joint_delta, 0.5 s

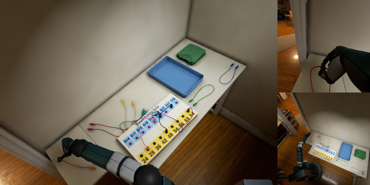R joints 26 38 75 21 42, 735 -298 152, 41 24 -88, 52 -85 1, 0, tips 18 39 107, 19 50 109, 6 44 67. Torso joints 486. Base. Camera 248 27 1098, 8 -61 -79, -100 -2 -8

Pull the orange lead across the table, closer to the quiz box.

R514386518601496500t502519487i504482486m500501496 B500500500
